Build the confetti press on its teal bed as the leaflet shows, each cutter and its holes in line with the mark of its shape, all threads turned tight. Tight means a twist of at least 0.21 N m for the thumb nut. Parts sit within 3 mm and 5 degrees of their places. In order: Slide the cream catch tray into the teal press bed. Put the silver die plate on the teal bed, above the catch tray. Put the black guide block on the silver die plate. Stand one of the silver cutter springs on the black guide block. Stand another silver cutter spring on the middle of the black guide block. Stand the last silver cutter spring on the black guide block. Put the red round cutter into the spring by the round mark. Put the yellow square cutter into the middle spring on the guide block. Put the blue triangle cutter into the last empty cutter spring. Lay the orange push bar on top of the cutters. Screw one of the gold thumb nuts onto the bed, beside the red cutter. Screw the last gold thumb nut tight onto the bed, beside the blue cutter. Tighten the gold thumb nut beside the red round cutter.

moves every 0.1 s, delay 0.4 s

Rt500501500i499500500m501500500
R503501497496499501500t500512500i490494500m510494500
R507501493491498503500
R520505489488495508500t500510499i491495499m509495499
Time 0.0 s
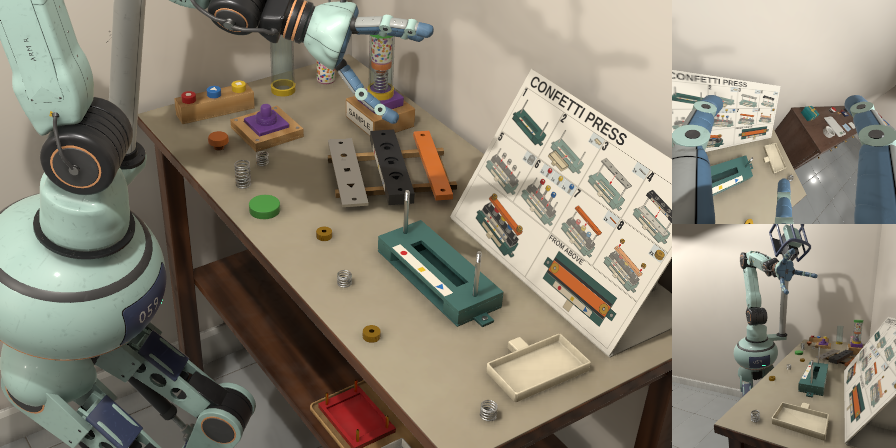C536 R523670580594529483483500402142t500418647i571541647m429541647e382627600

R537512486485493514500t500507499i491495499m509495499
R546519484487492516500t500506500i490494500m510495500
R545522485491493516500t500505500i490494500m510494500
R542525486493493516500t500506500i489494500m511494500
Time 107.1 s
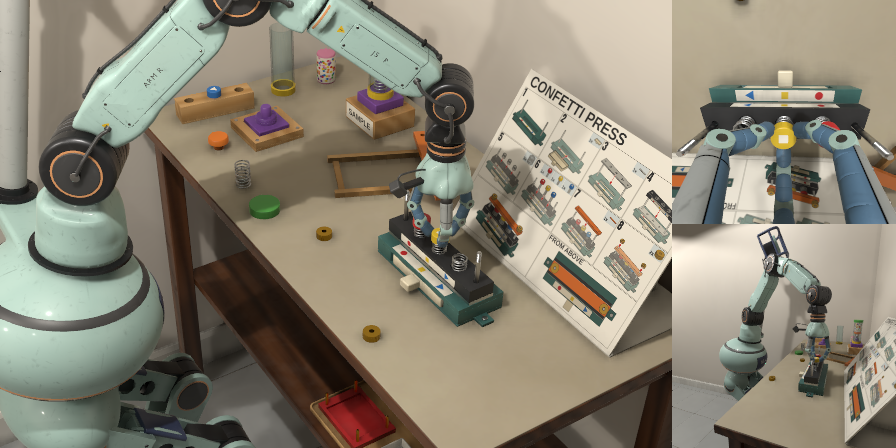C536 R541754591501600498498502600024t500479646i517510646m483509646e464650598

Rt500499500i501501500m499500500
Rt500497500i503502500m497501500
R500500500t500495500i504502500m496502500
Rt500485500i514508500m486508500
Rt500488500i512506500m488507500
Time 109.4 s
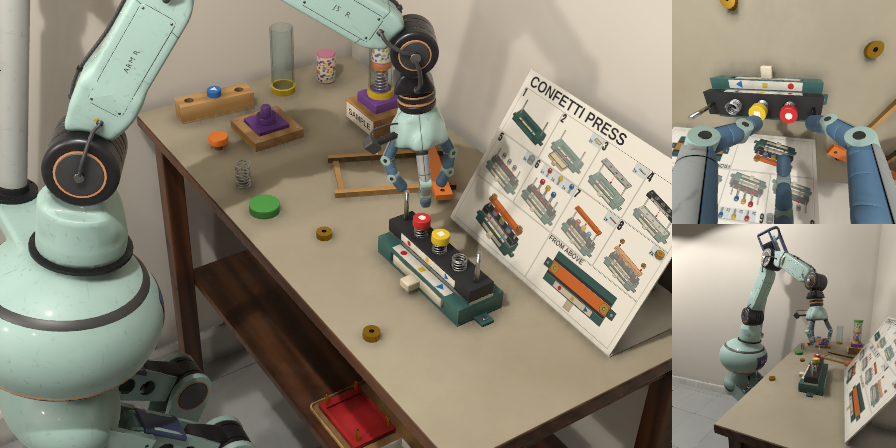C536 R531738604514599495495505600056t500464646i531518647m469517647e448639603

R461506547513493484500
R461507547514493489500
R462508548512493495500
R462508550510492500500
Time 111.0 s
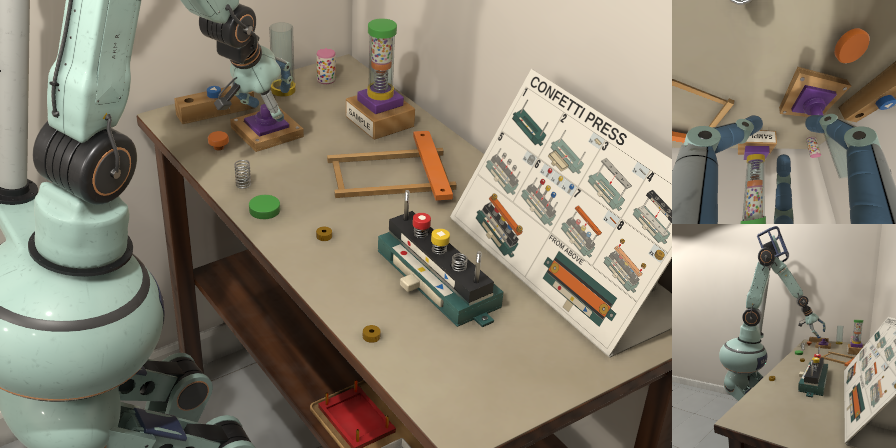C536 R468748687525586544464466587056t500464646i531518647m469518647e422629610

R465508548482496503500
R468508543486497499500
R473506535491498498500
R481504525496498500500
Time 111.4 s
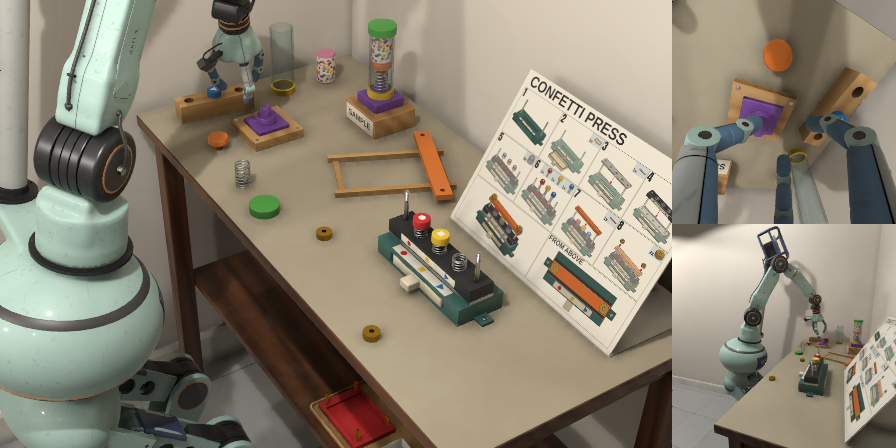C536 R452751709502597523463479591056t500464646i531518647m469518647e427637630

R490502514
hold
hold
R500500500
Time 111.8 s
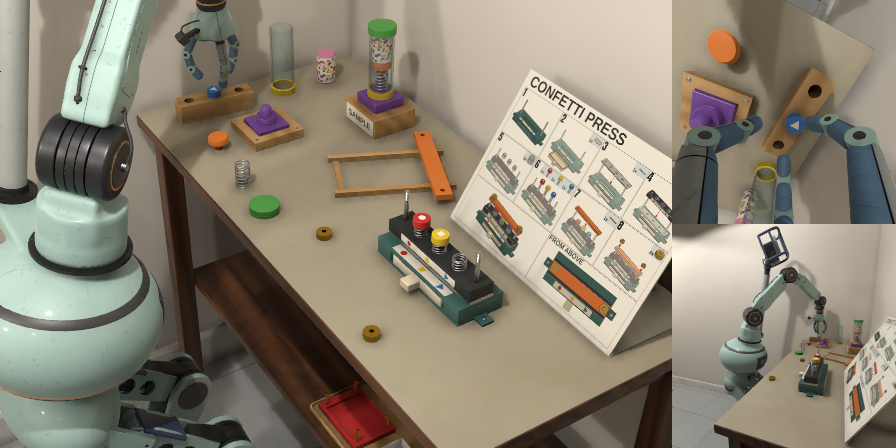C536 R437754728501600500459500591056t500464646i531518647m469518647e425650652

Rt500502500i498499500m503499500
R500507500t500504500i496498500m505498500
R500516500t500504500i496498500
R500521500t500504500i496498500m505497500
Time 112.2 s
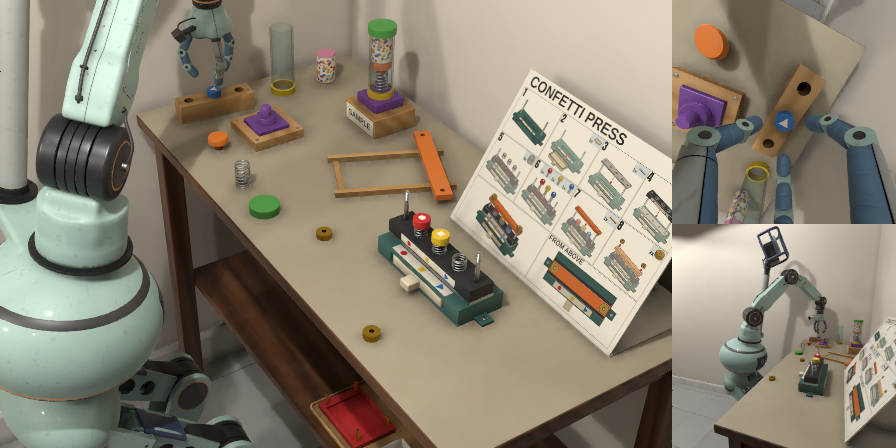C536 R436755731500600500458500591056t500464646i531518647m469518647e424652655

R500521500t500504500i496497500m505497500
R501515500t500504500i496497500m505497500
R500507500t500504500i496498500m505497500
R500503500t500504500i496498500m505497500
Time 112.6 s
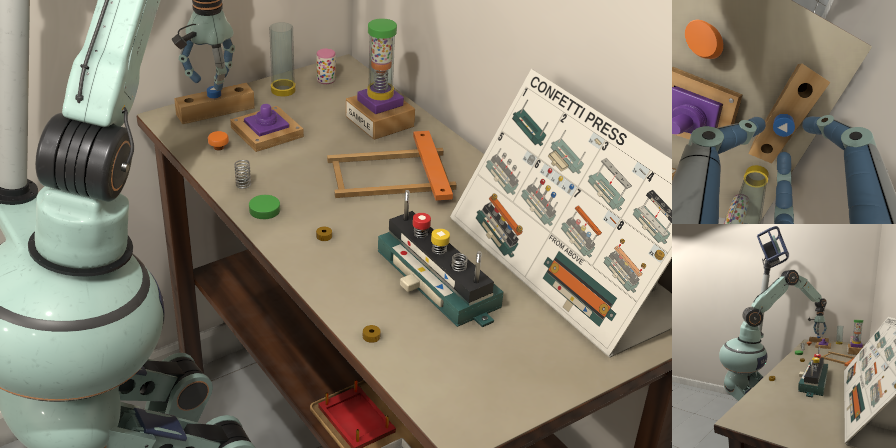C536 R435758731500600500458500591049t500467646i528517646m473516647e424653656

Rt500504500i496498500m505497500
Rt500504500i496498500m505497500
Rt500504500i496498500m505497500
Rt500504500i496498500m505497500
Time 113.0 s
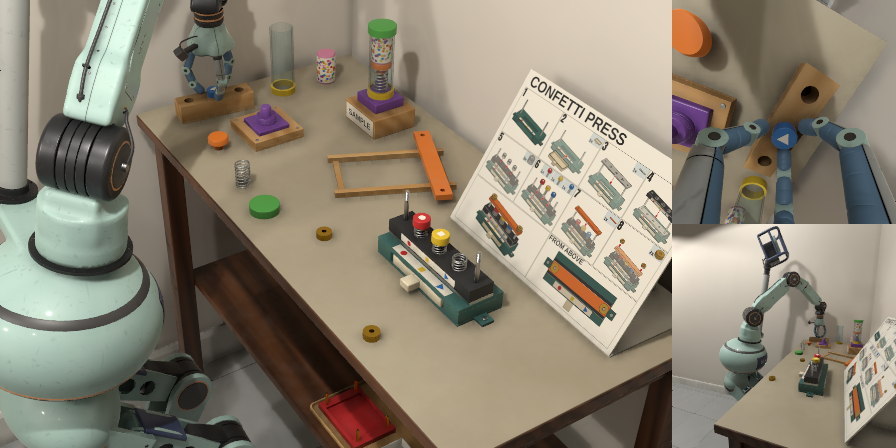C536 R436764731500600500458500591037t500472646i524514646m478513647e425656658

Rt500499500i499499500m502499499
Rt500504498i494496497m507496496
Rt500508496i489494494m511494493
Rt500511495i486493492m514492492
Ri486493493m513493493
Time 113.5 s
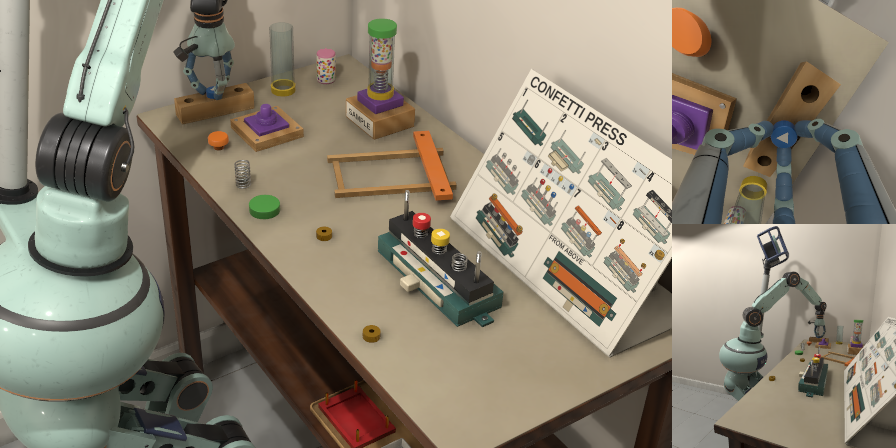C536 R436765731500600500458500591027t500478647i520511647m484509647e425656658

R500499500t500510496i487493494
R500496500
R500492500
R500481500
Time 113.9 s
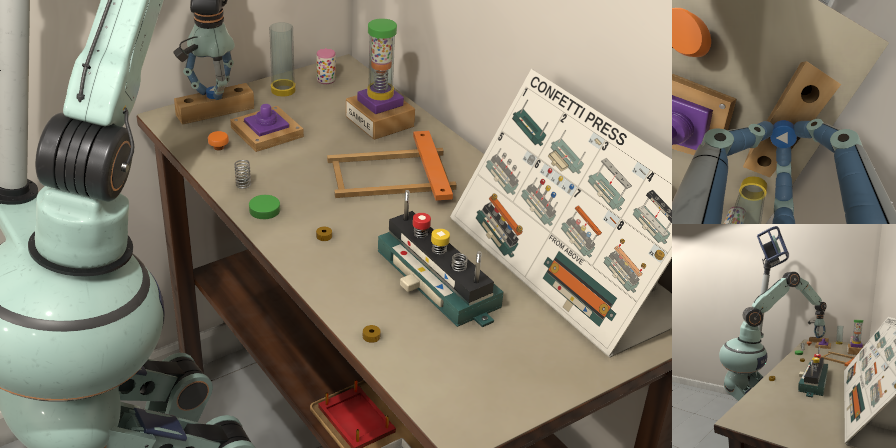C536 R436765731500600500458500591024t500478646i518510646m485508646e425656658

R500468500
R506461492
R515463480500501500500
R526470466500502500500
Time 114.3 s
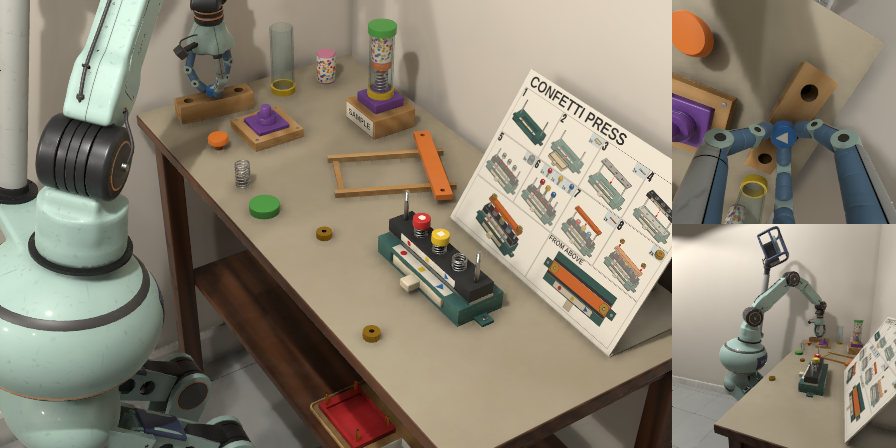C536 R436763731500600500458500591024t500479646i518510646m485508646e425655658

R534480455500503500500
R537489450499504500500
R537493447499504500500
R537495446499503500500
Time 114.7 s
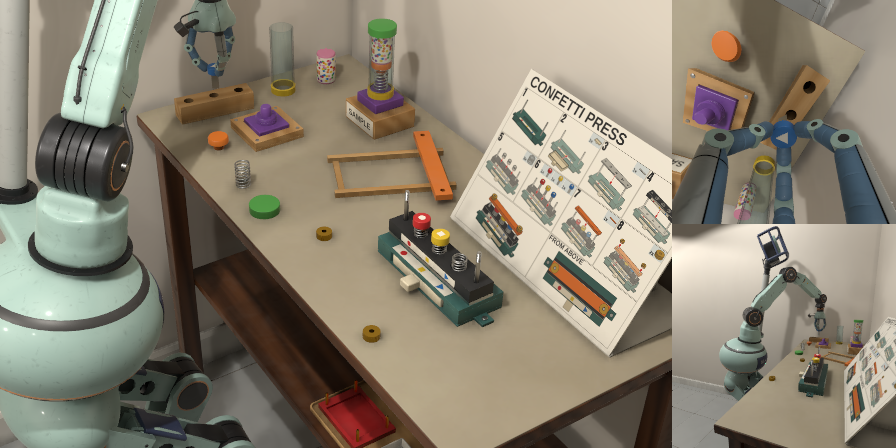C536 R439748727500600500459500591024t500479646i518510646m485508646e425648649

R537496445499504500500
R537497447499504499500
R537497446499504499500
R537497446500505500500
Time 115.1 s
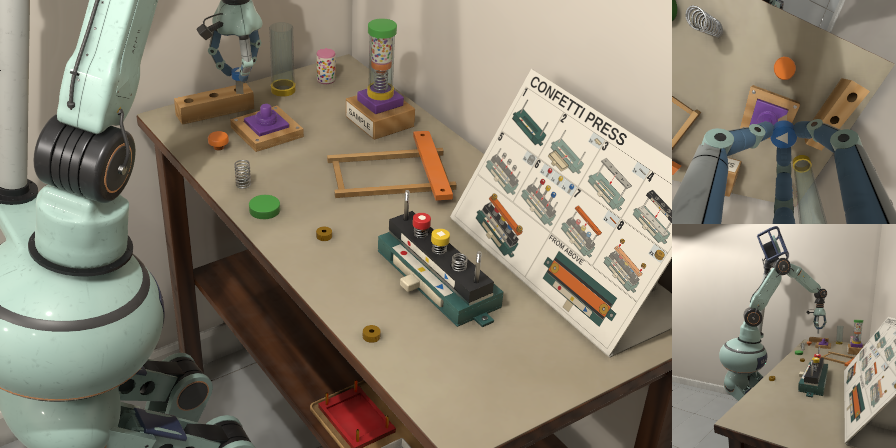C536 R454742705500600501464499593024t500479646i518510646m485508646e428639633

R537497446500505500500
R537497446499505499500
R538497446499505499500
R538497446499505500500
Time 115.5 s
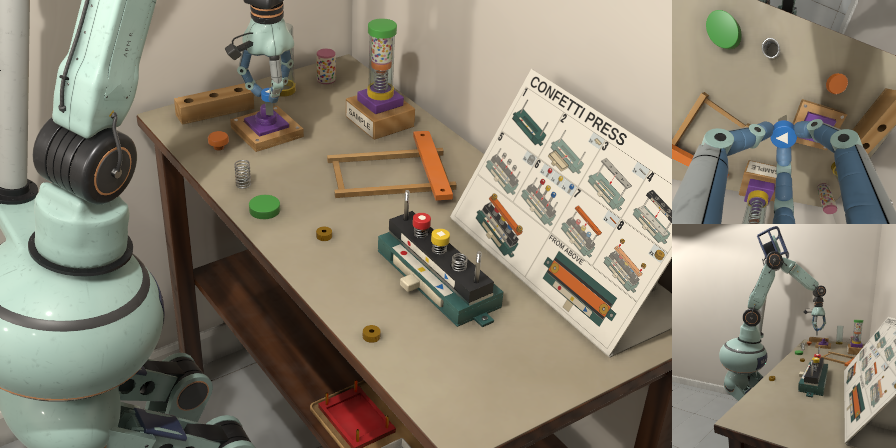C536 R468740684500600501468499595024t500479646i518510646m485508646e428633619

R538497447499504500500
R539496446499505499500
R540496447499505499500
R541496447499504500500
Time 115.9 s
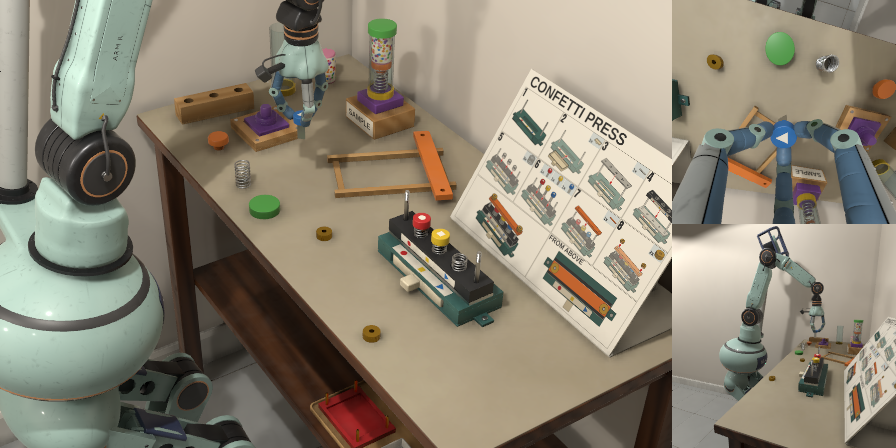C536 R485739657500600501476499597024t500479646i518510646m485508646e427631611

R541497448499504500500
R542497449499505499500
R542497449499505499500
R544497449499504500500i487492494m512493494
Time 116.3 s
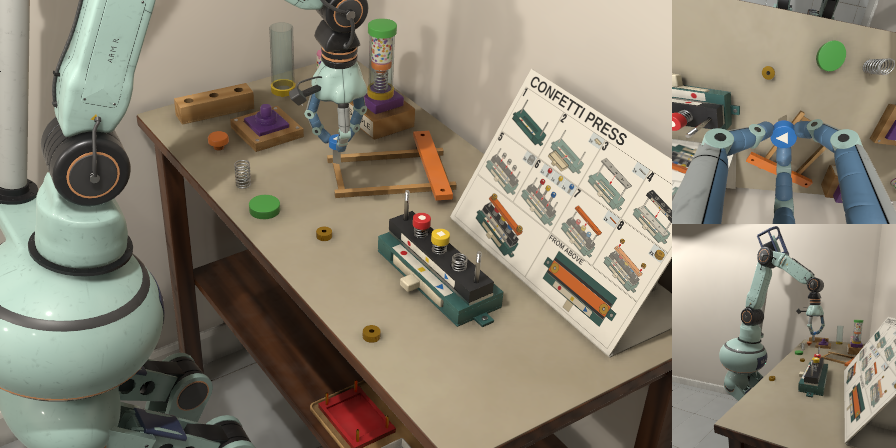C536 R502737634500600501483499599024t500479646i518510646m485508646e431631608

R545499450499504500500
R545502452499503499500
R545504454499503499500
R539509462499503499500
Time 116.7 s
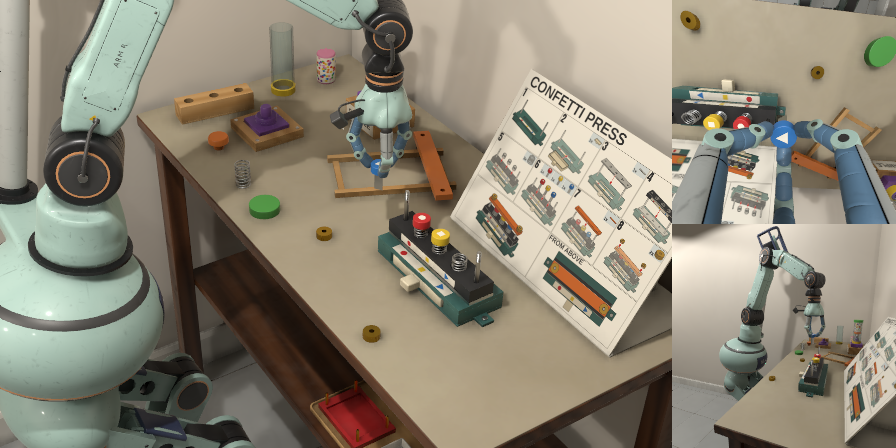C536 R519735611500600501490499599024t500479646i518510646m485508646e441635604

R532515470
R521518482500501499500
R511519491
R504514497499501500500
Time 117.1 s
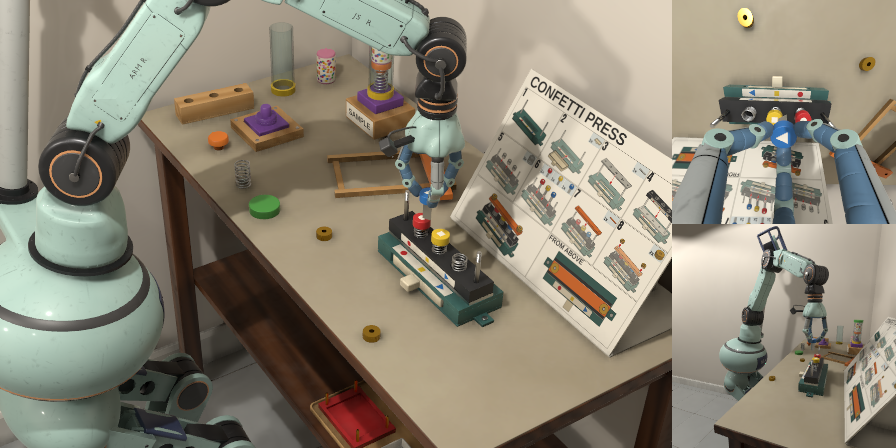C536 R538735590500600501495499600024t500479646i518510646m485508646e457644598

hold
hold
hold
R500500500
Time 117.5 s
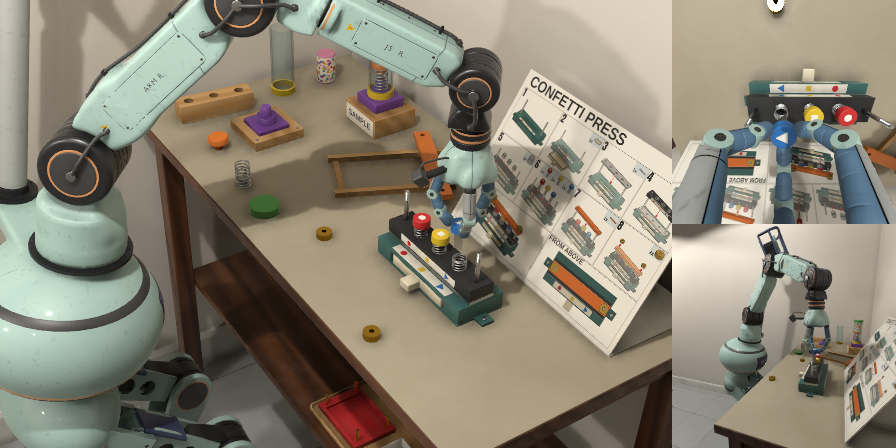C536 R548742580500600501497499600024t500479646i518510646m485508646e466652593

R500502500
R500504500
R501505500499501501500
R501505500
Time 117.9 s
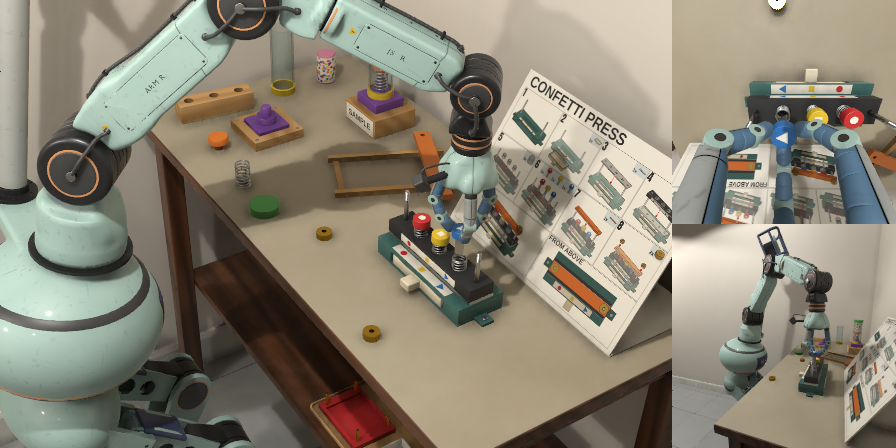C536 R548744580500600500498500600024t500479646i518510646m485508646e467653593

R500505500
R499506500
R500506500
R500505500
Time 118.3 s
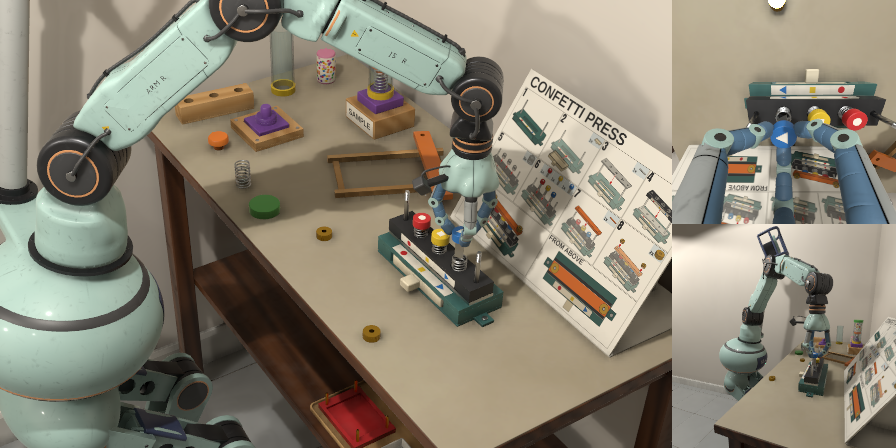C536 R548745580499600499498501600024t500479646i518510646m485508646e468654593

R500505500
R500506500
R500506500
R500506500
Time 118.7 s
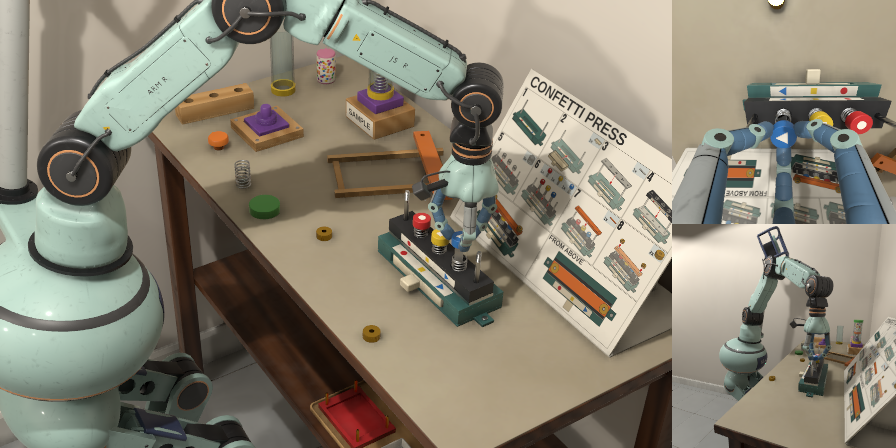C536 R548748580499600499499501600024t500479646i518510646m485508646e469654593

R500505500
R500505500
R500505500
R500506500
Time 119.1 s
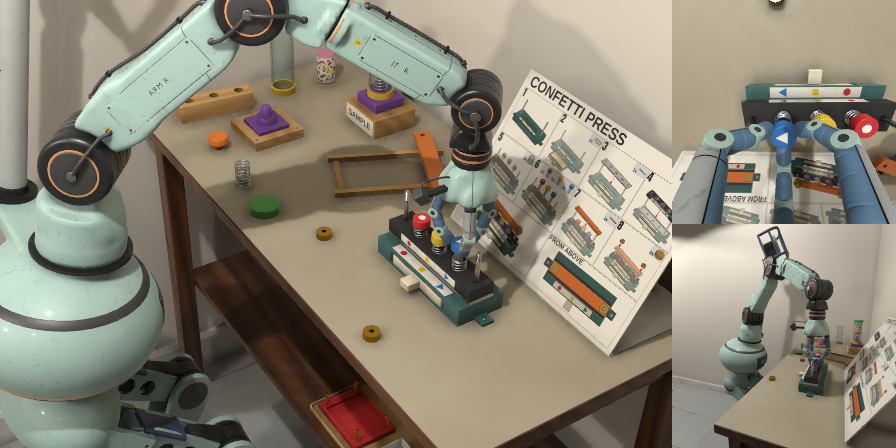C536 R548750580499600499499501600024t500479646i518510646m485508646e469655593

R500505500
R500505500
R500504500t500510496i487491493m511493494
hold
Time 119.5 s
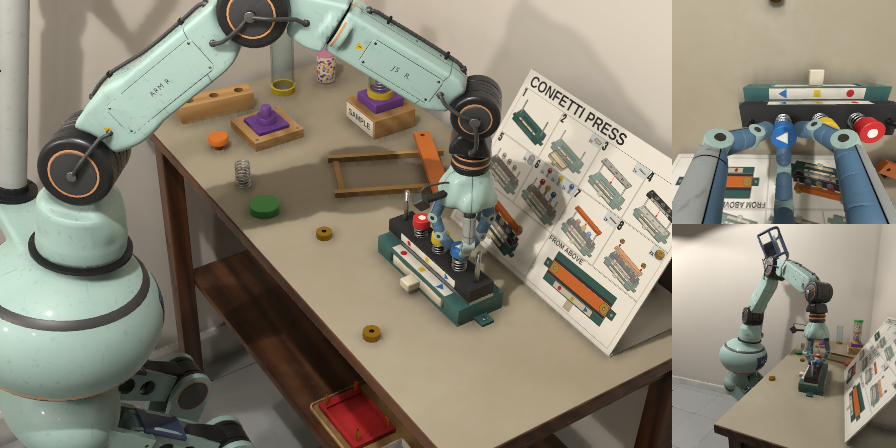C536 R548753580499600499499501600024t500479646i518510646m485508646e470656593

hold
Rt500507497i491494495m508495496
Rt500502499i497498499m502499499
Rt500499500i501501500m499501500
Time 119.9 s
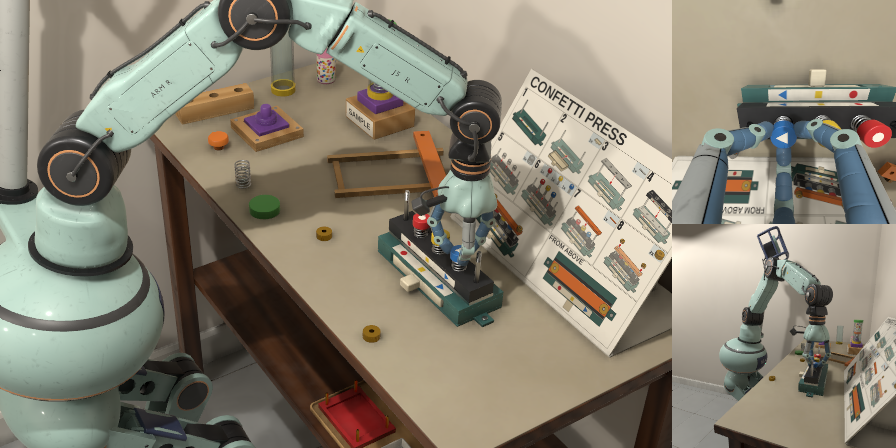C536 R548755580499600499499501600025t500478646i519510646m484509646e471657593

Rt500497500i503502500m497502500
Rt500495500i504503500m495503500
Rt500481500i516509500m481511500
Rt500480500i518511500m479512500
Rt500486500i514508500
Rm492505500
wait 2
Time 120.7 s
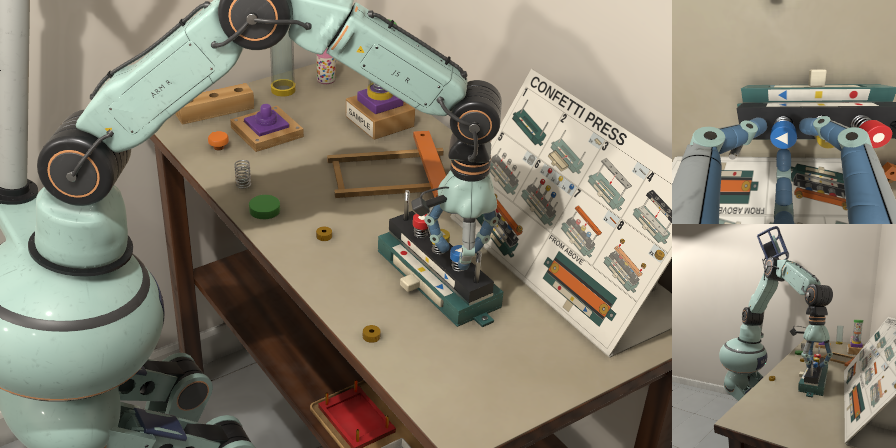C536 R548755580499600499499501600051t500464646i529516646m473515647e471657593

hold
R500499500
R500497500
R500492500
R500483500
R500475503499501499500
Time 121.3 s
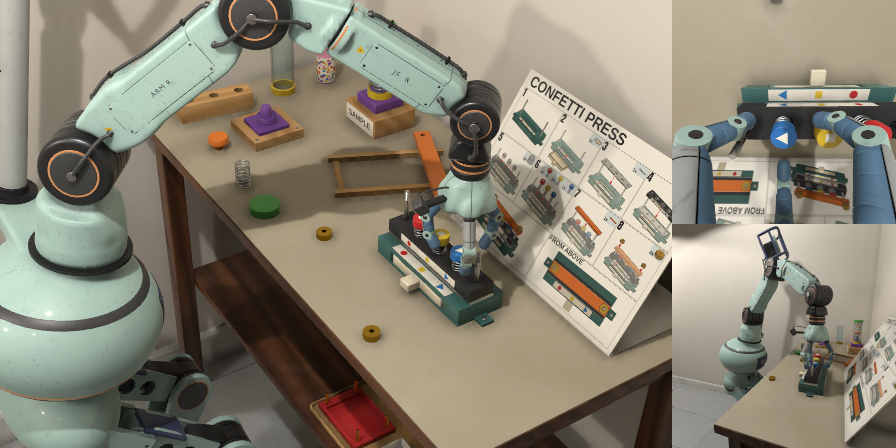C536 R548755580499600499499501600073t500456646i539522646m461522647e471657593

R501470514496504493500
R500472527494508487500
R499480537497511479500
R499490540502513474500
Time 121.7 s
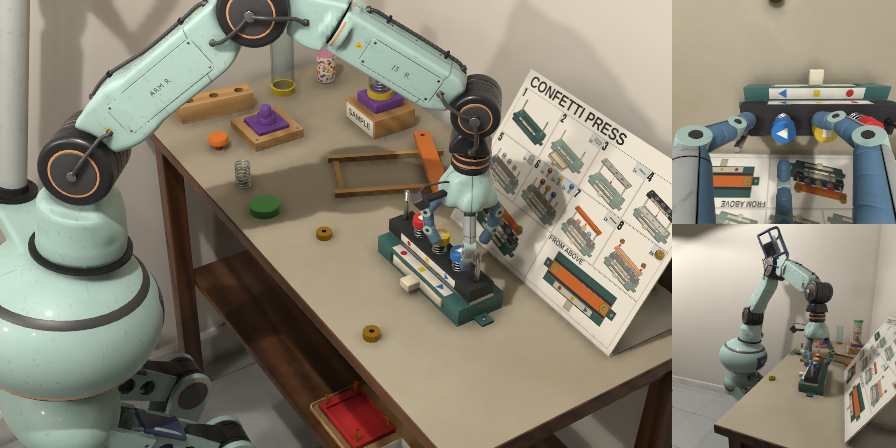C536 R548752580499600499499501600073t500456646i539522646m461522647e469655593

R498497538507514473500
R498502537512514474500
R497505541517515475500
R496506543520516480500
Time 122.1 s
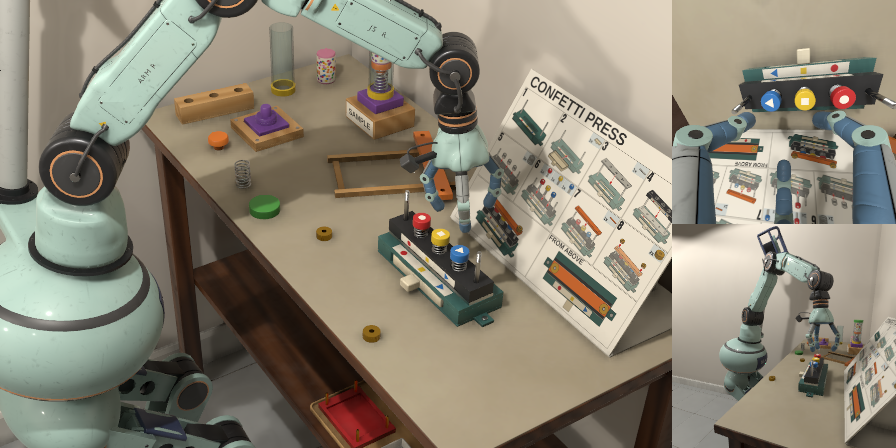C536 R549740590518598492510506599073t500456646i539522646m461522647e458645600

R496508548523518489500
R497511552526519497500
R496515555526520503500
R496516555524520508500
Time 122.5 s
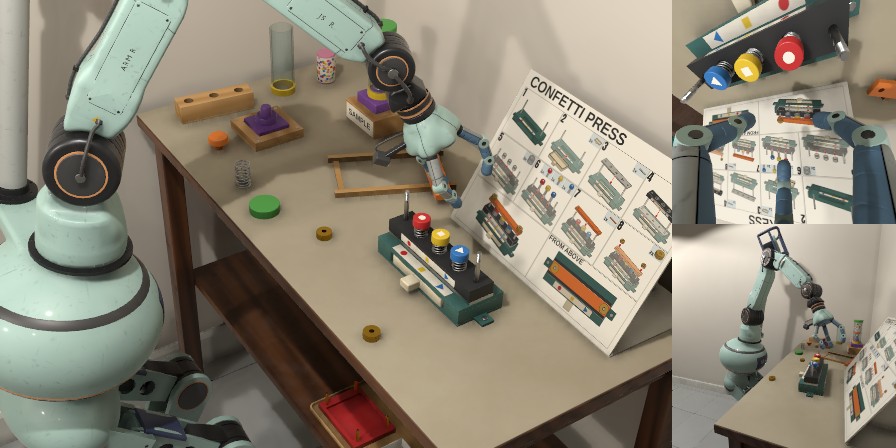C536 R549740608554584499530482594073t500456646i539522646m461522647e445637605

R496516552518520515500
R498515547512519522500
R499514541506517525500
R500514538502516526500
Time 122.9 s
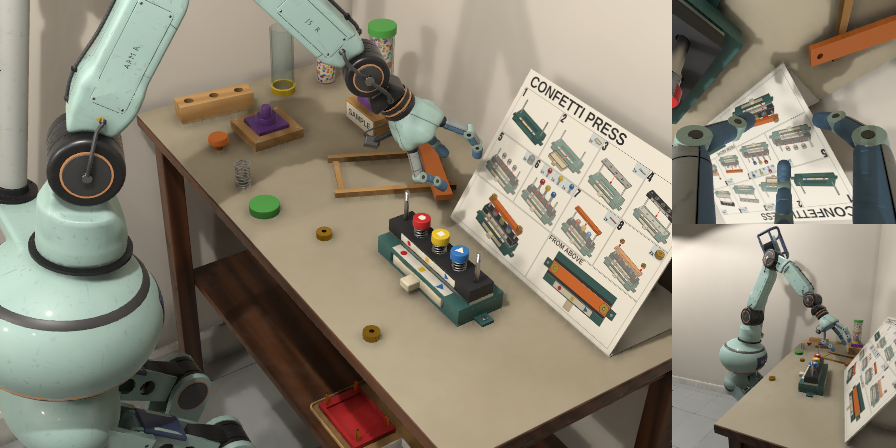C536 R548744629562577512551448569073t500456646i539522646m461522647e445638609

R501515536499515526500
R502516533497514524500
R502516531496513520500
R502515529496511515500
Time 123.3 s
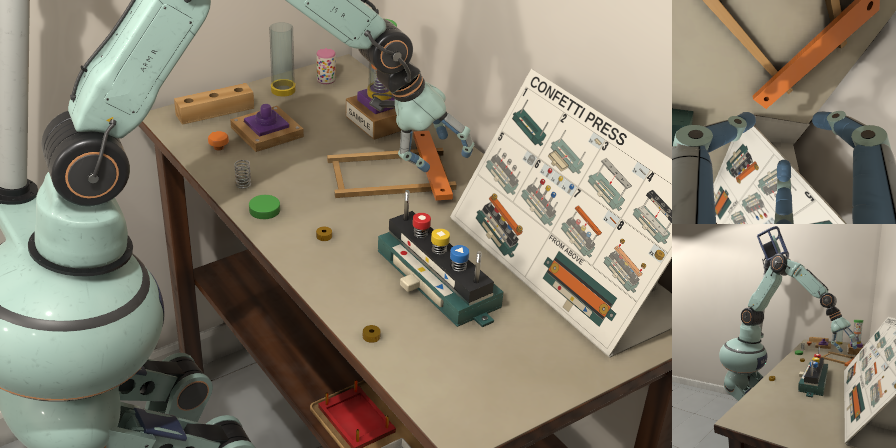C536 R547751650542590512581457540073t500456646i539522646m461522647e454646617

R502512523497508509500
R501510518499505504500
R501506510500503501500
hold
